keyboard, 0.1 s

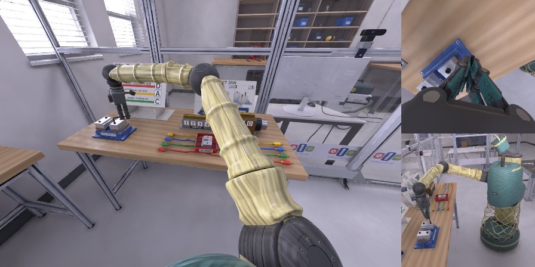R -445 354 706, -5 100 -2, 44 0 -90, 5. Base. Head -42 34. Camera 480, 0 56 83, 100 0 0

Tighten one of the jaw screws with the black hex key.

> d1 r1 s6 e6 l1 x5
